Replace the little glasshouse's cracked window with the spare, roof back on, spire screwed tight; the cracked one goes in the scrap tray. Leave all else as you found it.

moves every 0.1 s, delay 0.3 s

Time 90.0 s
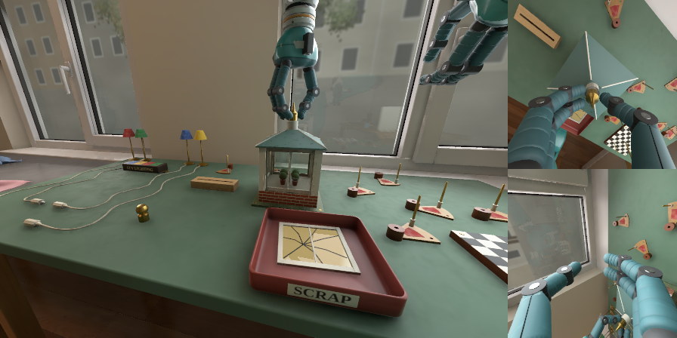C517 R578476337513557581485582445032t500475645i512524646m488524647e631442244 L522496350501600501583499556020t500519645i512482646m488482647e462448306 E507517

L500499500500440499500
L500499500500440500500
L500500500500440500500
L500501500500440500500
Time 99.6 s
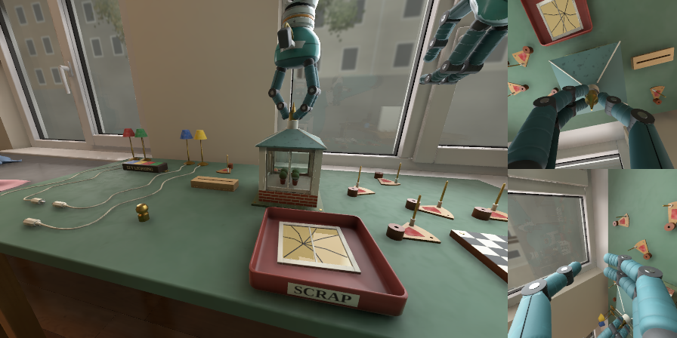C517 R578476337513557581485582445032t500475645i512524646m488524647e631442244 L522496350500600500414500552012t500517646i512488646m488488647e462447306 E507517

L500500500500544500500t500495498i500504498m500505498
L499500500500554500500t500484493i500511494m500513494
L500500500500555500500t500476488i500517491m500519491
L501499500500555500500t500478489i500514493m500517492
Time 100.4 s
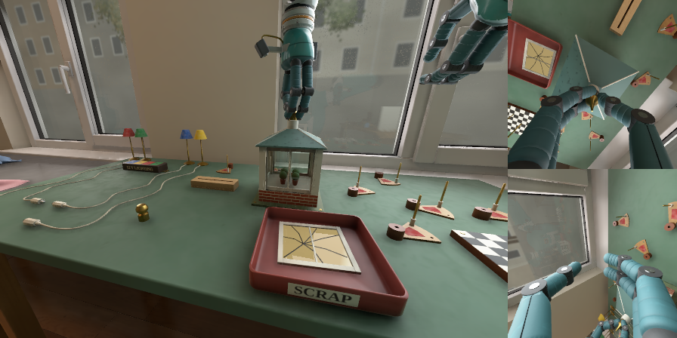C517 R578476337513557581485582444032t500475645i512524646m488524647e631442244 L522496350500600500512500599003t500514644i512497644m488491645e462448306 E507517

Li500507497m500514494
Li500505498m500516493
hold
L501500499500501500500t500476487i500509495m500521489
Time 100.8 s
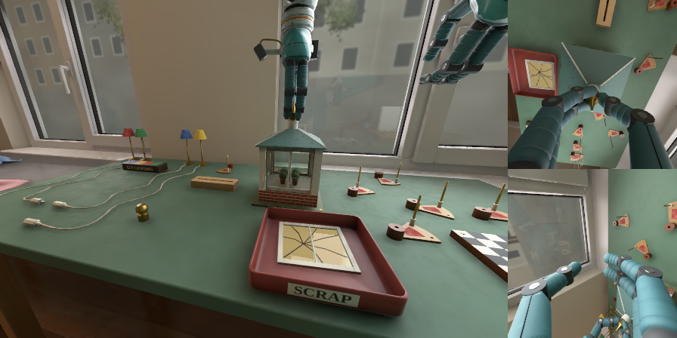C517 R578476337513557581485582445032t500475645i512524646m488524647e631442244 L522496350501600500501500600003t500514644i512499644m488490646e462448306 E507517

L501500499500508500500t500471482i500513492m500526486
L500500499500515500500t500471482i500514492
L500499499500518500500t500470482i500515492m500527486
L500499498500518500500
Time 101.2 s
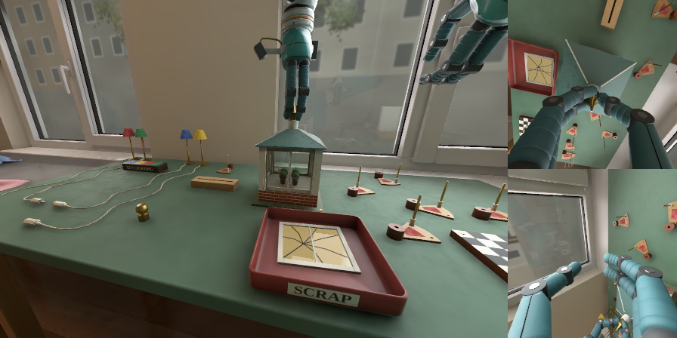C517 R578476337513557581485582445032t500475645i512524646m488524647e631442244 L522496350501600500507500600002t500513644i512499644m488490646e462448306 E507517

L500499498500518501500
L500499498500519501500
L500499498500519500500
L500499498501517500500
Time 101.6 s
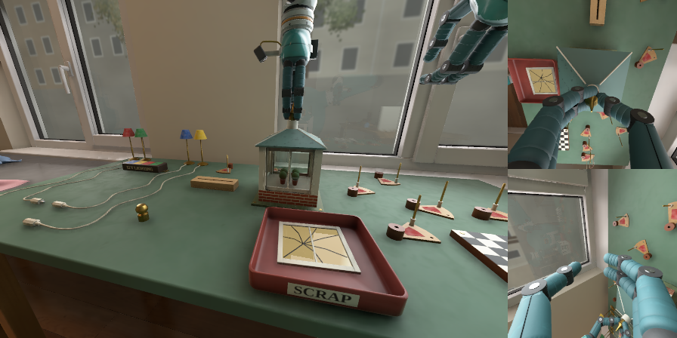C517 R578476337513557581485582444032t500475645i512524646m488524647e631442244 L522496350501600500530500596001t500513644i512499644m488491646e462449306 E507517

L500499498501510501500
hold
hold
L500500499500500500500
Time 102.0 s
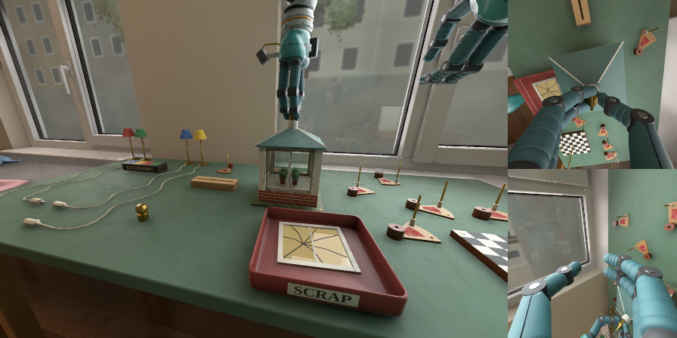C517 R578476337513557581485582444032t500475645i512524646m488524647e631442244 L522496350501600500552499586001t500513644i512499644m488491646e462449306 E507517

Li500514492m500525486
hold
hold
L500500500500500500500
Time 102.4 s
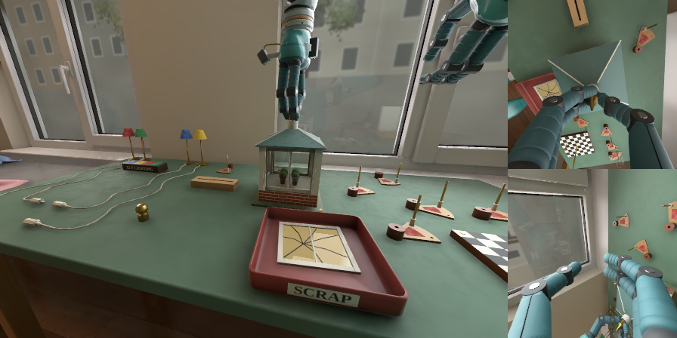C517 R578476337513557581485582445032t500475645i512524646m488524647e631442244 L522496350501600499552500585001t500513644i512499644m488491646e462449306 E507517

hold
hold
Li500514493
Lt500474485i500512495m500522489
L500499499501501501500t500488495i500505498m500510496
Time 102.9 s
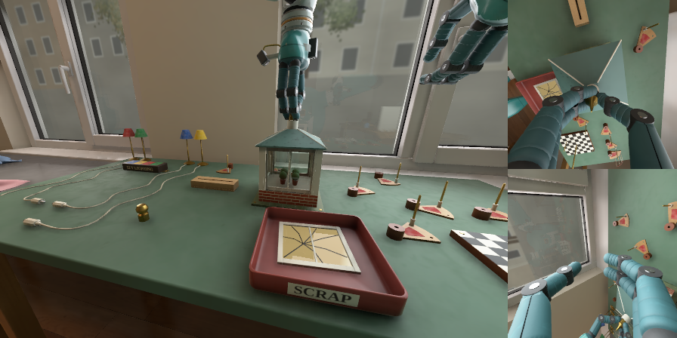C517 R578476337513557581485582445032t500475645i512524646m488524647e631442244 L522496351502600499552500586001t500513644i512499644m488491646e463449306 E507517

L500499498502502501500t500501500i500499500m500499500
L500497498t500502500i500498500m500498500
L500494498t500502500i500497500m500497500
L500485499t500502500i500496500m500496500
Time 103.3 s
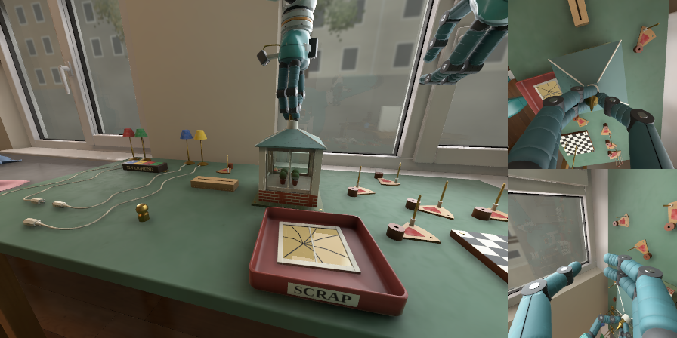C517 R578476337513557581485582445032t500475645i512524646m488524647e631442244 L522496350501600499552500585003t500514644i512498645m488490646e462449306 E507517

L500473498t500509500i500482501m500489500
L493469497505500499500t500510500i500480501m500489500
L483471497511500497500t500505500i500485501m500492500
L475474496515500495500t500500501
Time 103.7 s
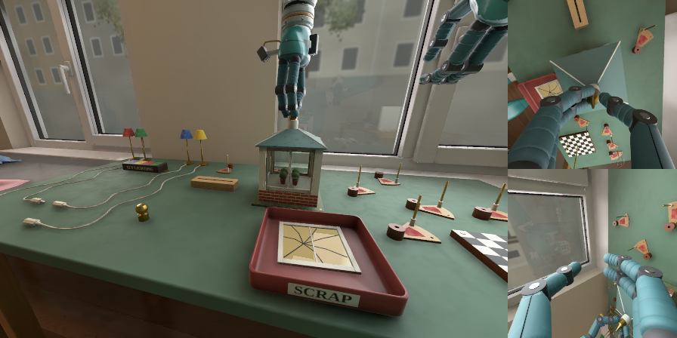C517 R578476337513557581485582445032t500475645i512524646m488524647e631442244 L522492350501600500553499585011t500518645i512494645m488486646e463445305 E507517

L470483494517500494500t500498500
L468492493519500493500
L467496492520500493500
L463496491523500493500
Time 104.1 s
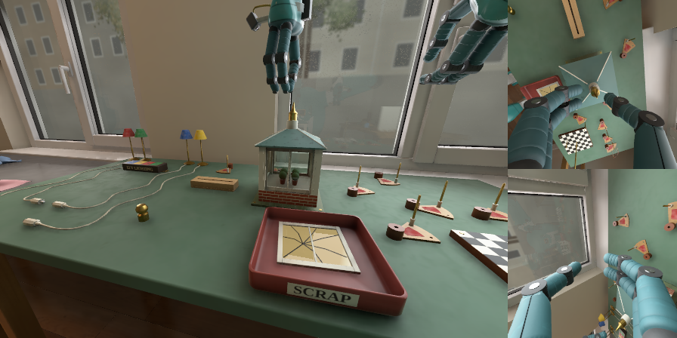C517 R578476337512557581485582445032t500475645i512524646m488524647e631442244 L514480349506598518553482583031t500525645i512477646m488477646e442440307 E507517

L459495490525500492500
L457495490526501491500
L457496490526501491500
L464497491522500493500
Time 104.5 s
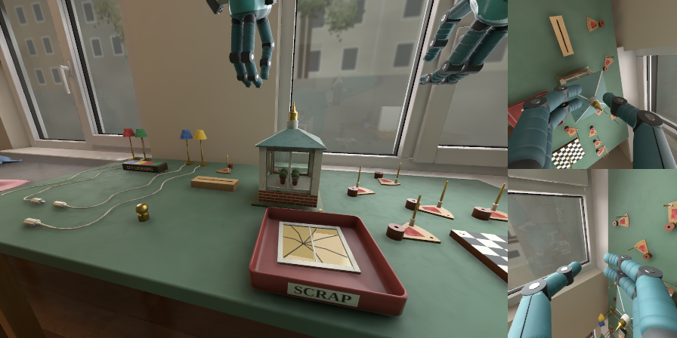C517 R578476337512557581485582445032t500475645i512524646m488524647e631442244 L498477346516586549548450572030t500524645i512477646m488477646e413441301 E507517

L475497494516500495500
L488498497509500498500
L496500499
hold
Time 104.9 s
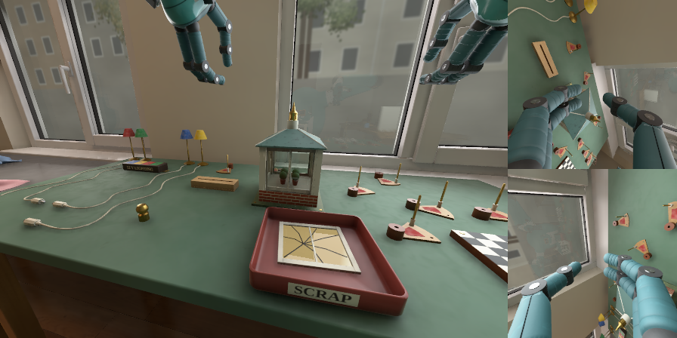C517 R578476337512557581485582445032t500475645i512524646m488524647e631442244 L482475343526561575541423549030t500524645i512477646m488477646e392444290 E507517

hold
hold
hold
hold
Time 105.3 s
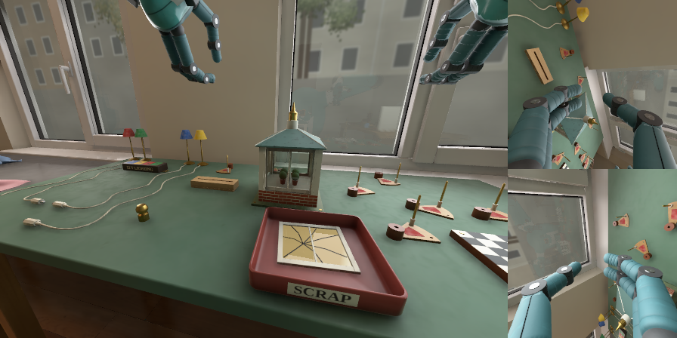C517 R578476337513557581485582445032t500475645i512524646m488524647e631442244 L480474342526557578540420545030t500524645i512477646m488477646e390445289 E507517

hold
hold
hold
hold
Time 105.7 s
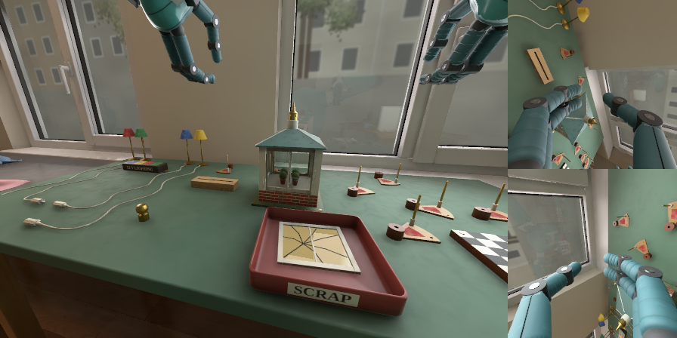C517 R578476337513557581485582445032t500475645i512524646m488524647e631442244 L480474342526557578540420545030t500524645i512477646m488477646e391445289 E507517

hold
hold
hold
hold
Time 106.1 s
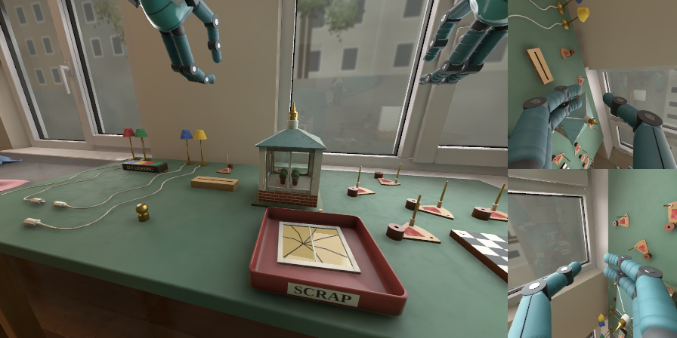C517 R578476337513557581485582445032t500475645i512524646m488524647e631442244 L480474342526557578540420545030t500524645i512477646m488477646e391445289 E507517

done
